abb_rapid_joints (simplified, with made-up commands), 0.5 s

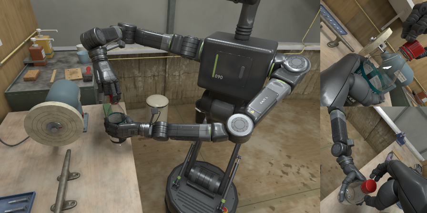R joints 114 73 -104 93 123 -72 -46, 441 -350 1126, -1 0 -100, 45 89 0, 42, tips 15 18 124, 24 75 126, 6 76 125, -10 40 66, -21 40 59. L joints 57 -15 -91 54 91 15 58, 434 -371 1003, -21 -98 0, -98 21 -2, 50, tips 15 -10 124, 21 -76 125, 4 -72 125, -12 -74 122, -28 -89 108. Torso joints 354. Camera 917 142 1535, -72 -41 -56, -52 85 4
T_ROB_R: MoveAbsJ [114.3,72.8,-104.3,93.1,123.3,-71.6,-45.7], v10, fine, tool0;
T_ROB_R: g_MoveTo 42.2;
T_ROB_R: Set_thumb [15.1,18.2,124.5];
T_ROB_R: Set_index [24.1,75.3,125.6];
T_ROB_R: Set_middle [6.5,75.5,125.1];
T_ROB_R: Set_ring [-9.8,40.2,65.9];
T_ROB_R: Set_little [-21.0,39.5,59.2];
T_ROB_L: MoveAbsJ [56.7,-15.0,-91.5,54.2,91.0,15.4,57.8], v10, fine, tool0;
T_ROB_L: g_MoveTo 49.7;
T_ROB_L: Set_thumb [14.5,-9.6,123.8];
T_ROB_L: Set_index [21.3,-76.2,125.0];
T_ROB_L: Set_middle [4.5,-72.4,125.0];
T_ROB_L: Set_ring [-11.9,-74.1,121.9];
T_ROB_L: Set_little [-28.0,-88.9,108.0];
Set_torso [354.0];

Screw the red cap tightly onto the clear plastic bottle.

T_ROB_R: MoveAbsJ [114.2,72.9,-104.3,93.2,123.1,-71.4,-45.6], v10, fine, tool0;
T_ROB_R: g_MoveTo 40.5;
T_ROB_R: Set_thumb [15.1,20.9,124.5];
T_ROB_R: Set_index [24.0,72.9,125.6];
T_ROB_R: Set_middle [6.5,73.5,125.1];
T_ROB_R: Set_ring [-9.9,40.2,65.7];
T_ROB_R: Set_little [-21.5,39.5,58.6];
T_ROB_L: MoveAbsJ [56.7,-15.1,-91.9,53.9,90.4,15.8,58.5], v10, fine, tool0;
T_ROB_L: g_MoveTo 35.4;
T_ROB_L: Set_thumb [12.0,-30.7,122.0];
T_ROB_L: Set_index [20.9,-64.7,123.3];
T_ROB_L: Set_middle [4.3,-65.7,122.3];
T_ROB_L: Set_ring [-11.6,-68.7,120.7];
T_ROB_L: Set_little [-27.7,-88.8,108.6];
